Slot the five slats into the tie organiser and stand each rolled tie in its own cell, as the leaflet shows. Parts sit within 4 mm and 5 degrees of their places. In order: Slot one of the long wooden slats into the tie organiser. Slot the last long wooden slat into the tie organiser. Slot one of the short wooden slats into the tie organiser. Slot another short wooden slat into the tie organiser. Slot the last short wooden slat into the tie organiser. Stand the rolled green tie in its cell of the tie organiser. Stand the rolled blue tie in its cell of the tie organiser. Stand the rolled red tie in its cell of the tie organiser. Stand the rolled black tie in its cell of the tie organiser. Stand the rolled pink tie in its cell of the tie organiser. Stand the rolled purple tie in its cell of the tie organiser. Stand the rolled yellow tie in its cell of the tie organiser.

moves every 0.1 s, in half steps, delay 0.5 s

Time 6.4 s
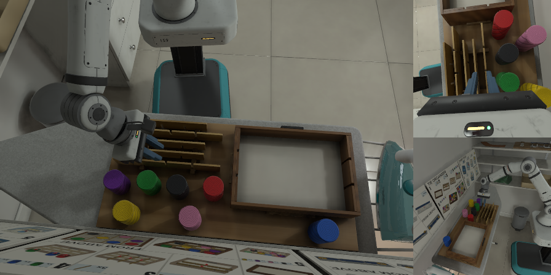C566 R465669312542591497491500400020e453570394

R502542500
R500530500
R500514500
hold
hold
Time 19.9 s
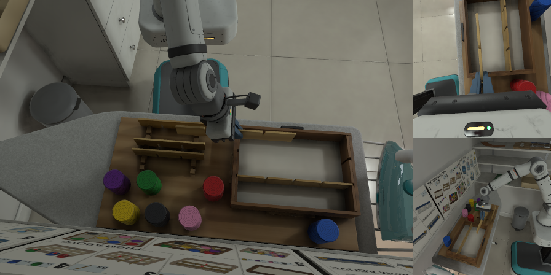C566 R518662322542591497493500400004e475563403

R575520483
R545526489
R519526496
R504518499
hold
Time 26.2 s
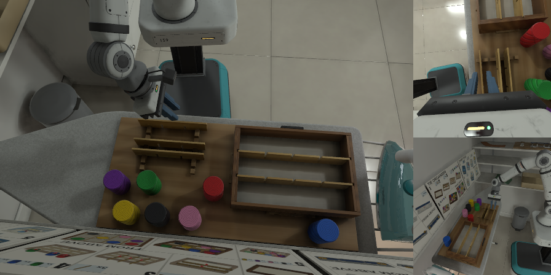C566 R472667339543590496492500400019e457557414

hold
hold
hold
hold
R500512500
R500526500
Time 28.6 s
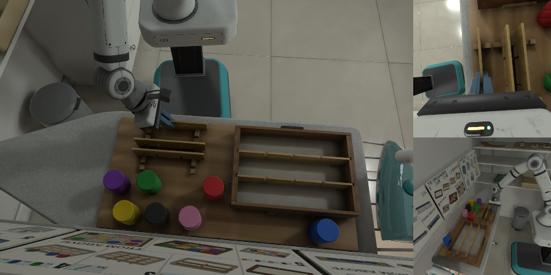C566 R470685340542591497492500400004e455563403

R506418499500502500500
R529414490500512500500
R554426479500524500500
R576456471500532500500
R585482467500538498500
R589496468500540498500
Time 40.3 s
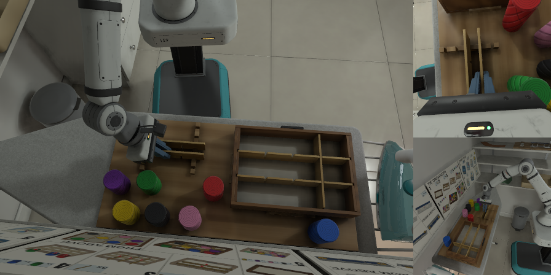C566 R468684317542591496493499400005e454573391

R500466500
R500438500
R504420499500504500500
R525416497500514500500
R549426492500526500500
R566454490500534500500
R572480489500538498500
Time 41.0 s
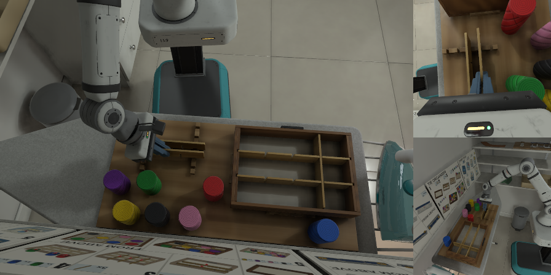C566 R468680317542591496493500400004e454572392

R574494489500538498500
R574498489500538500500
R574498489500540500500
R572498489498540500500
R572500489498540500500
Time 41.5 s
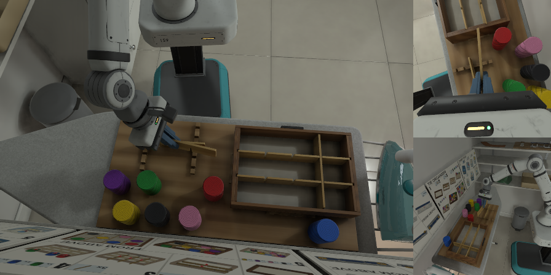C566 R479663316540591488473499404004e459563402

R572500489500540500500
R572500489500538500500
R572498489500538498500
R572498489498540498500
R572500491498540500500
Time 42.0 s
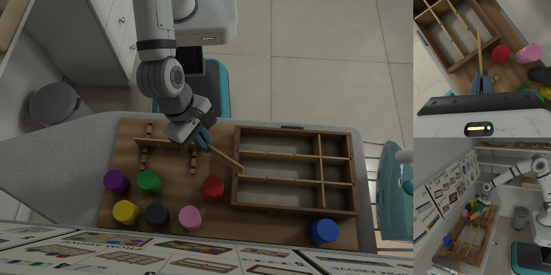C566 R498662313534590474440500420004e469561406

R572500491500540500500
R572498491500540500500
R572498491500540500500
R571500493500540500500
R572500491498540498500
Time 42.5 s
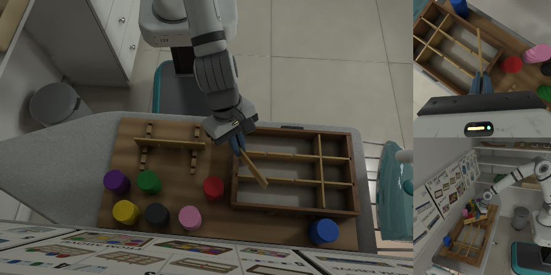C566 R517662310523590464416500446004e479561407

R570502490498540498500
R565508493500538500500
R557516494500532500500
R538526496498520500500
R519530498498510500500
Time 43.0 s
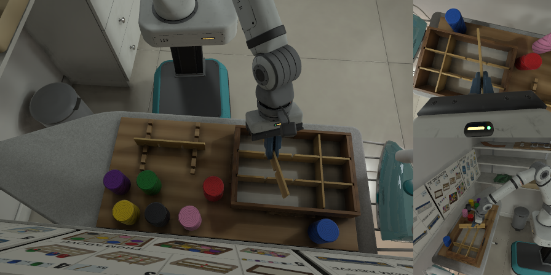C566 R536662308509590458402500479004e491565405

R506520501
hold
hold
hold
hold
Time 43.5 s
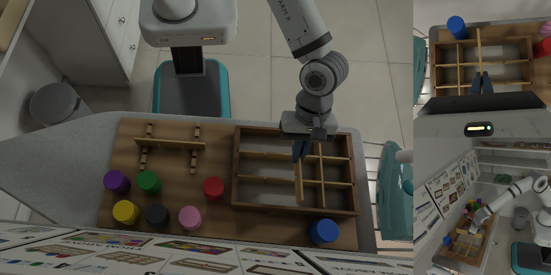C566 R550667306497590457400500506004e503574401

hold
R500498500500502500500
hold
R500500500
hold
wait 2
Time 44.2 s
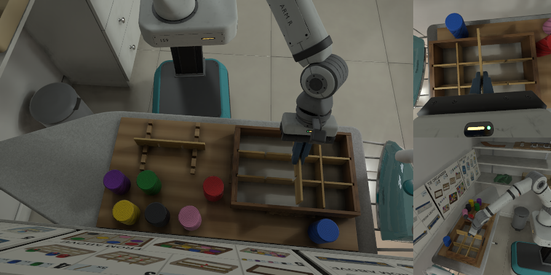C566 R551668307497590456400500507004e504575400

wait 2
R500508502502500498500
R500518502504500499500
R500522500
R500520500
R500522500
R500526500
R500530500
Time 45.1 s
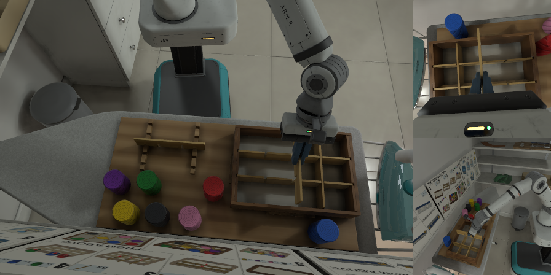C566 R551669307497590457400500508004e504575400

R500526500
R500514502
hold
hold
R500508500
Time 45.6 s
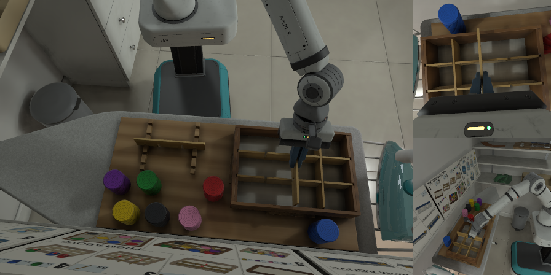C566 R551675306497591458400500508004e505578398

R500516500
R500522500
R500520500
R500512502
hold
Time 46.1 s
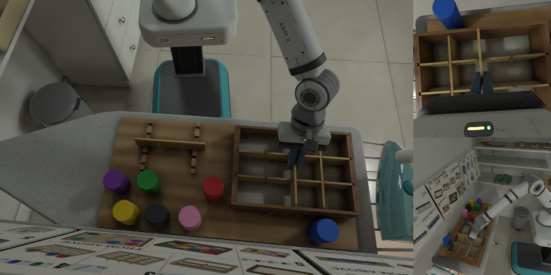C566 R551679307497591458400500508004e506579397

hold
R500506500502500500516
hold
hold
R500504500
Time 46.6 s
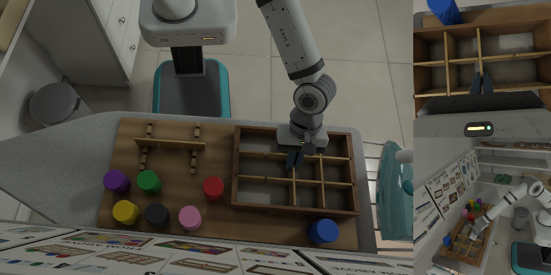C566 R551683306497591458400501508004e507580396

hold
hold
hold
hold
R500486500
R500468500
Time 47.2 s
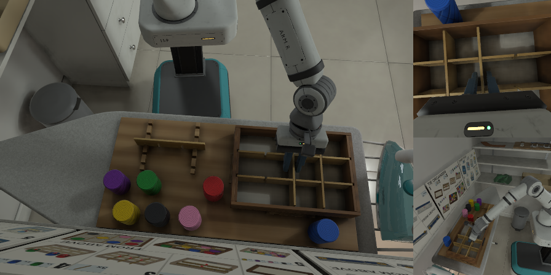C566 R551684306497591458400500507020e507581395

R500444502
R498426502500498500500
R483418504500490500500
R464426507500480500500
R446452511500472500500
R438482513500466500500
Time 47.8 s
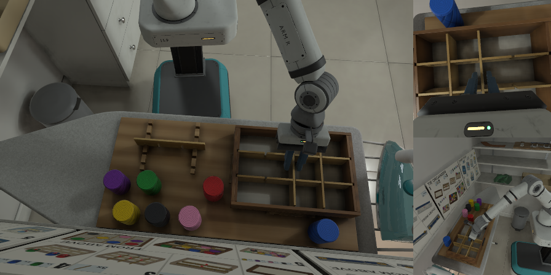C566 R551679306497591458400500508020e507580396

R434498512500464500500
R432502514500462500500
R433502516500462500500
R433500514500462500500
R433500514500462500500
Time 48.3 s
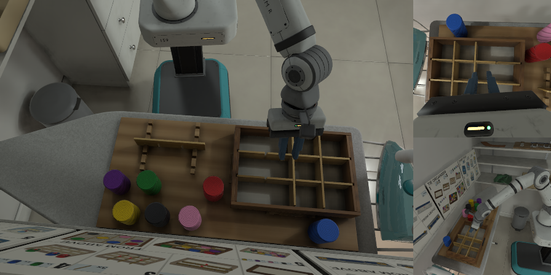C566 R542662308504591458400500491020e498569403

R431500516500462500500
R433500516500462502500
R433500516500462502500
R433500516500462500500
R431500516500462500500
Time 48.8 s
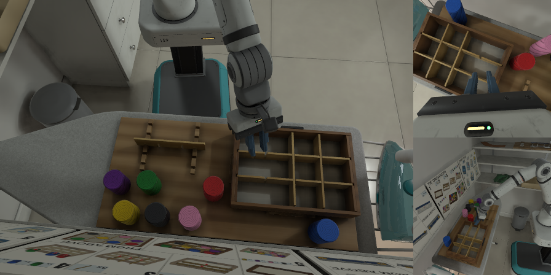C566 R525663312518591462409500458020e485562408

R431502516500462500500
R433502516500462500500
R431500518500462500500
R431500518500462500500
R431500516500462500500
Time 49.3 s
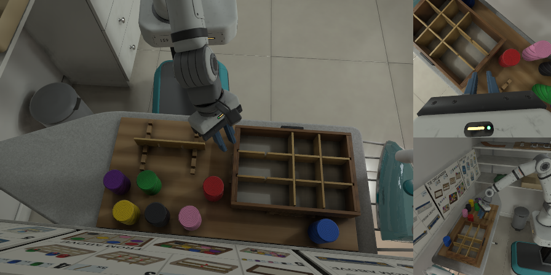C566 R505663316531590471431500428020e473559410

R431502516500462502500
R431502518500462502500
R433506518502464500500
R439520516502468500500
R450536512500474500500
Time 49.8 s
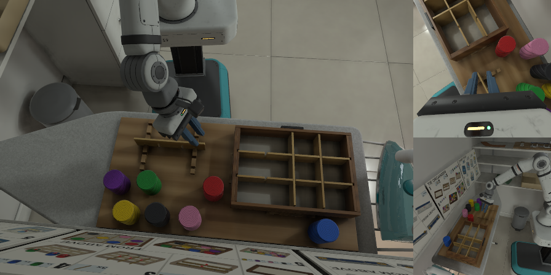C566 R488663320539590481457500410020e465559409

R472540508500484500500
R489532504
R498518502500498502500
hold
R500500500500500500500
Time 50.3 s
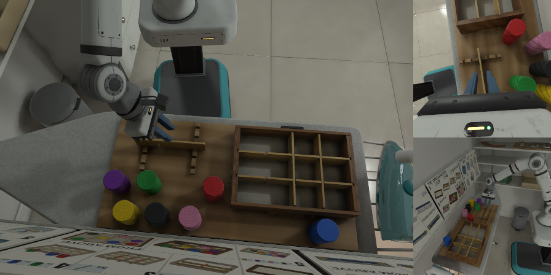C566 R471666324542591495487500401020e457562405

hold
hold
hold
hold
hold
R500512500
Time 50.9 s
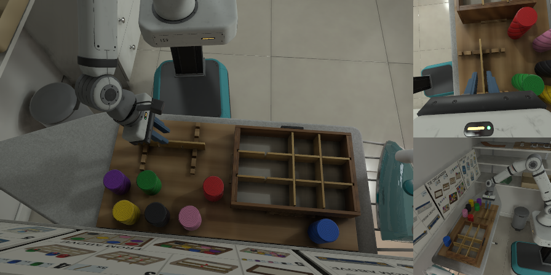C566 R468672325542591497493500400020e455564401

R500526502
R500544500
R500552500
R500546502
R500532502
R500516500
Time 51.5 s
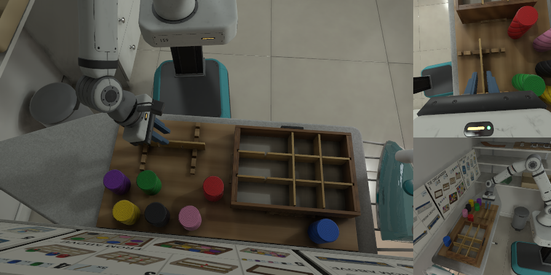C566 R468674325542591497492500400020e455565401

R500506500
hold
R500498500500500500480
R500498500
hold
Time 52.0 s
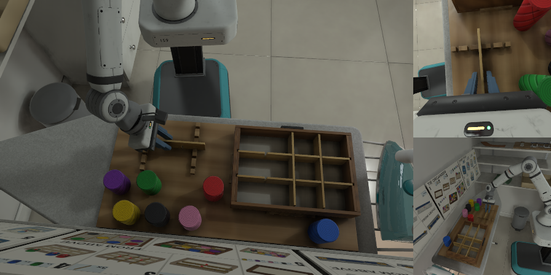C566 R468684325542591497492500400020e454569395

hold
hold
hold
hold
hold
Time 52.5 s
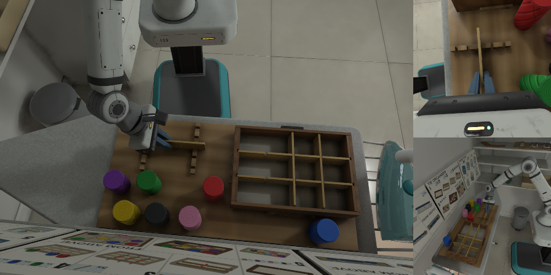C566 R468685325542591497493500400005e454569395

R500484500
R500466500
R500440500
R504422499500504500500
R522418494500514500500
R541430490500526500500
R554456485500534500500
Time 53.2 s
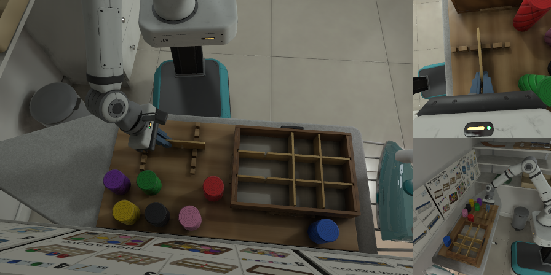C566 R468682325542591497492500400004e454569396

R557478484500538500500
R557494484500540498500
R557498484500540498500
R559500484500540500500
R557498484498538500500
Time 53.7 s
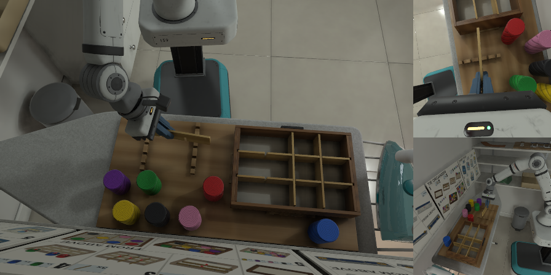C566 R474664323541591491479499402004e458562405

R557498484498538500500
R556498486500540500500
R556500486500540500500
R557500484500538500500
R555500483500538500500
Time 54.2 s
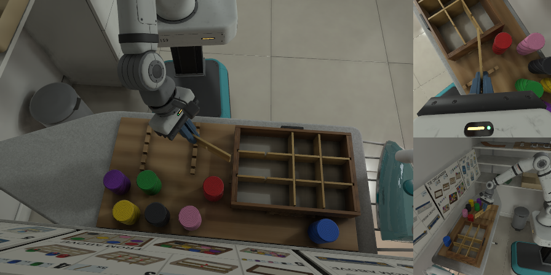C566 R490663319536591477446500416004e465559410

R554500485498540500500
R556498486498540500500
R556498486500540500500
R554500485500540500500
R554500487498540498500
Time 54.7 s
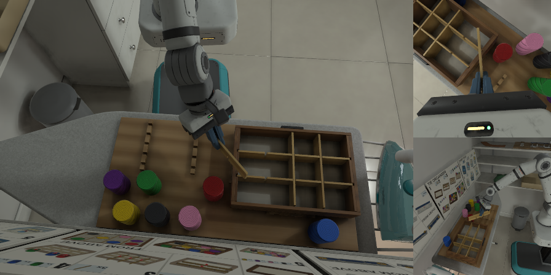C566 R506663314524591465418500443004e475559411

R554498487498540498500
R554500487500538500500
R552508489500536500500
R545518491498532500500
R528526494498522500500
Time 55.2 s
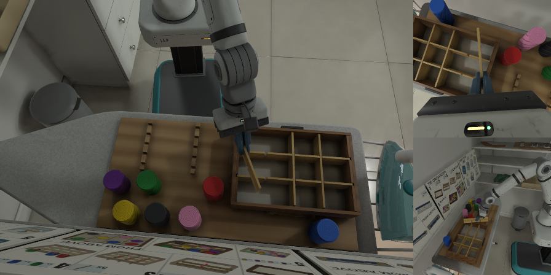C566 R521663311510590458403500476004e484561409

R515528495500512500500
R504520499
hold
hold
R500498500
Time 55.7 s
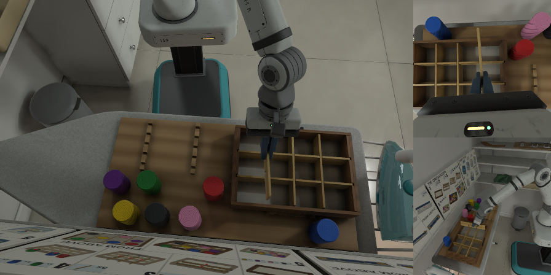C566 R532665308498590456400500504004e493566405

hold
hold
hold
hold
R500508500500502500500
R500518500
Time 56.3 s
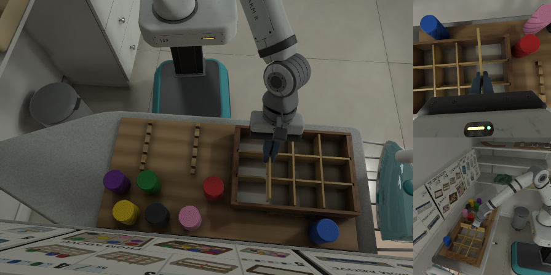C566 R533669308497590457400500507004e495569403

R500522500
R500518500
R500522500
R500528500
R500530500
R500524502
R500514502
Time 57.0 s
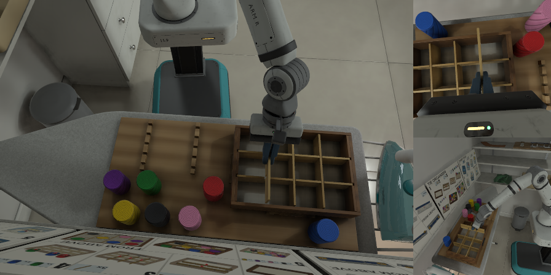C566 R533672308496590457400500508004e496570402

hold
hold
hold
R500508500
R500518500
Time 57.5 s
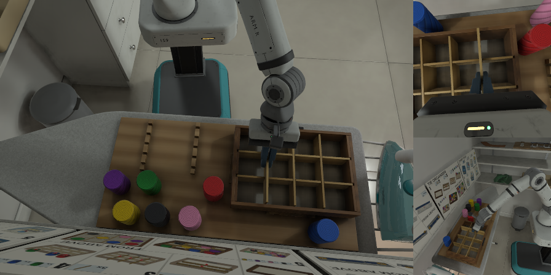C566 R533679308497590457400500508004e497572399

R500522500
R500520500
hold
hold
R500506500
hold
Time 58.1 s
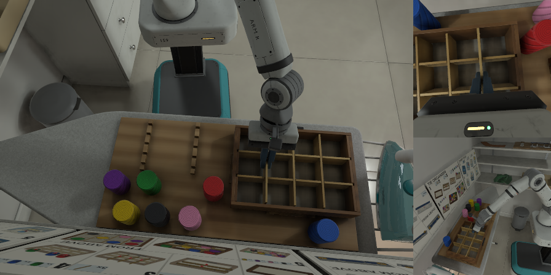C566 R533682308496590457400500508004e498573398

R500506500500500500516
hold
hold
hold
hold
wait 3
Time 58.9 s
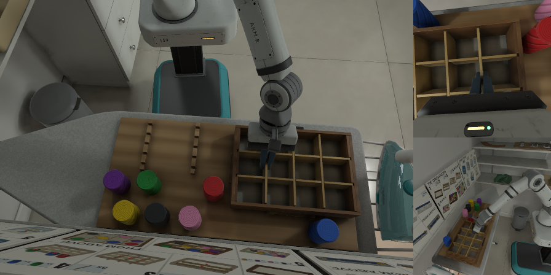C566 R533683308497590457400500508008e498574397

R500486500
R500468500
R500442500
R496424501500500500540
R478418499500500500540
R454424496502500500540
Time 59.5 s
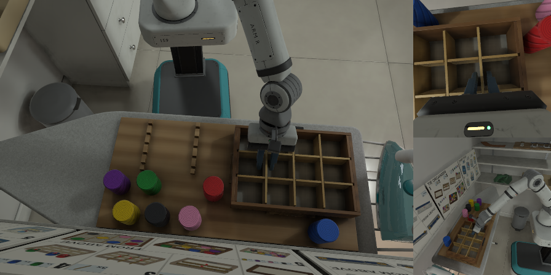C566 R533684308497590457400500508020e499575397

R424454492502500500540
R402484491502500498537
R391502491502498500500
R391502491502498500500
R393502491
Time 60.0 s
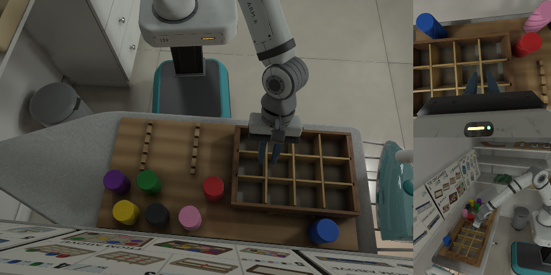C566 R530667308497590457400500508027e492567404

R391502491502498500500
R391502491
R391502491502500500500
R392502489502500500500
R394502489502498500500
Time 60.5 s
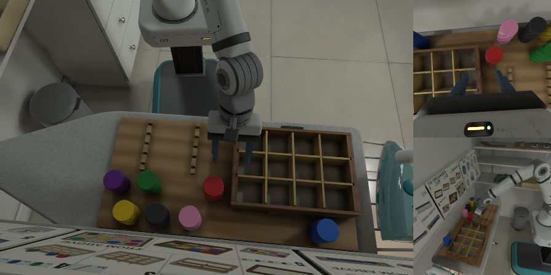C566 R507663305497591458400500507067e482563405

R402502491
R413502494
R436500494502500500500
R458500495
R480500498
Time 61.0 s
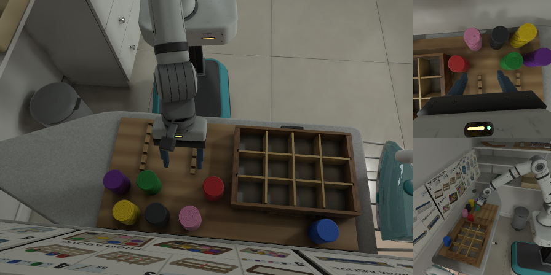C566 R478664302498591460400500506068e470562405

hold
hold
hold
hold
hold
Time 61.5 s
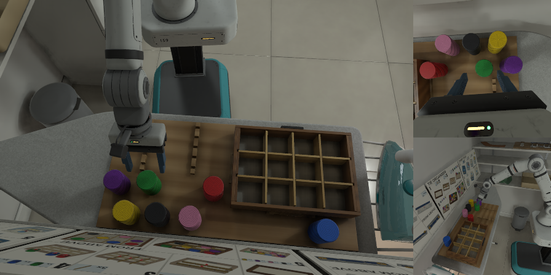C566 R458664300499592461400500504068e462563403

hold
R499512496
R500524492
R499538485
R500546482
R500542482
R499530487
R499514494
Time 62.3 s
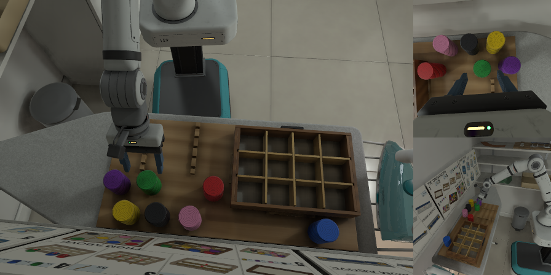C566 R458665300498592461400500505068e462563402

hold
hold
R500500502500500500476
hold
hold
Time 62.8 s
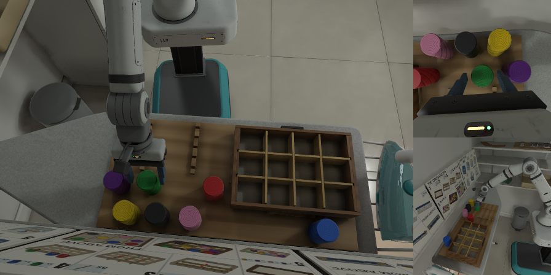C566 R458675296498592461400500505068e461568395

hold
hold
hold
hold
hold
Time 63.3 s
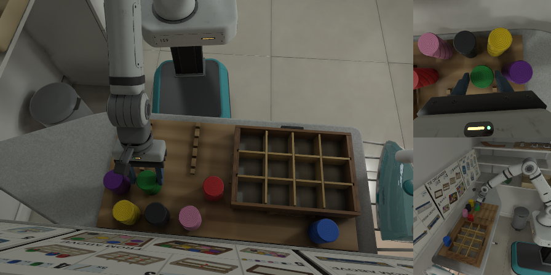C566 R457676296498592461400500505054e461569395

R500486500
R502468500
R506446499500498500500
R517430497
R542424497500494500500
R567432494500490500500
R588454492500486500500
R600478491500486500500
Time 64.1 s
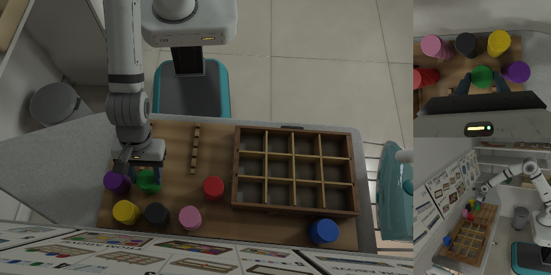C566 R458672296498592461400500505051e462567397

R606492490498484500500
R608496491498484500500
R608500491500484498500
R608500491500484498500
R606500490500484500500
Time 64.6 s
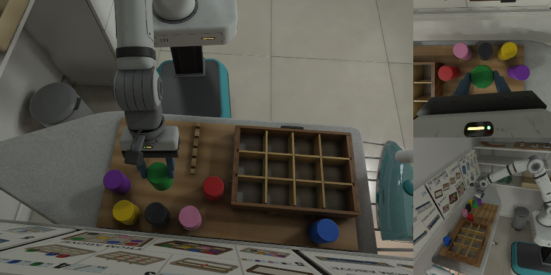C566 R471656295501592461400500498051e466564402

R604500492500486500500
R596504492500486500500
R581510493498488500500
R554516495498492498500
R529520498500496498500
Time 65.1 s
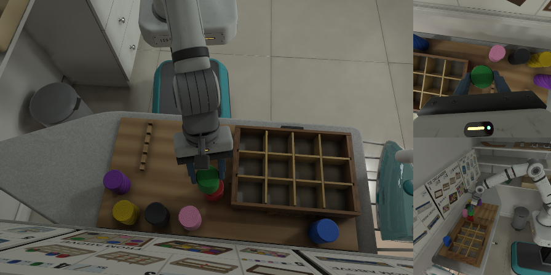C566 R499655292507592461401500483051e477566399

R509512498
R502504500
hold
hold
R500500500
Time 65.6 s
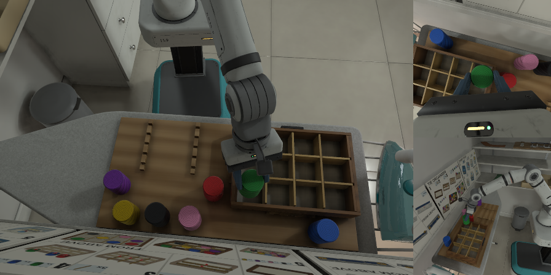C566 R522658291511592462404500473051e486572395

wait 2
R498508502
R498520502
R498538502
R500548502
R500550502
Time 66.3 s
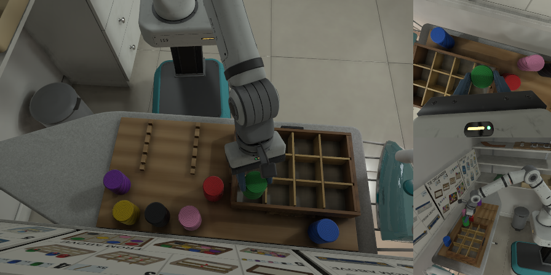C566 R523659290511592462404500472051e487573394

R500544500
R500534500
R500522500
R500510502
hold
